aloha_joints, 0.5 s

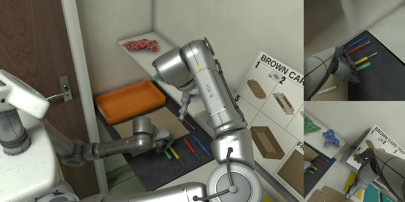R joints 101 56 -55 102 -100 99 -114, 566 -93 499, 0 0 -100, 100 0 0, 104, tips 9 -10 133, 25 112 135, 7 113 135, -11 113 131. L joints 20 12 -29 108 -3 -90 41, 610 148 42, -1 0 -100, -99 -11 1, 0, tips 18 -41 122, 19 -63 123, 7 -48 69, -11 -46 61. Torso joints 737. Base. Camera 96 -624 1108, 39 67 -64, 86 -51 -1
[0.343, 0.217, -0.505, 1.890, -0.057, -1.575, 0.724, 0.00, 0.018, -0.041, 0.122, 0.019, -0.063, 0.123, 0.007, -0.048, 0.069, -0.011, -0.046, 0.061, 1.757, 0.984, -0.962, 1.779, -1.748, 1.719, -1.997, 1.00, 0.009, -0.010, 0.133, 0.025, 0.112, 0.135, 0.007, 0.113, 0.135, -0.011, 0.113, 0.131, 0.737, 0.000, 0.000, 0.000]

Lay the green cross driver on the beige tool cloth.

[0.314, 0.258, -0.451, 1.936, -0.011, -1.571, 0.664, 0.00, 0.018, -0.046, 0.120, 0.019, -0.060, 0.122, 0.007, -0.048, 0.069, -0.011, -0.046, 0.061, 1.758, 0.983, -0.962, 1.779, -1.748, 1.720, -1.997, 1.00, 0.009, -0.010, 0.133, 0.025, 0.112, 0.135, 0.007, 0.113, 0.135, -0.011, 0.113, 0.131, 0.737, 0.000, 0.000, 0.000]
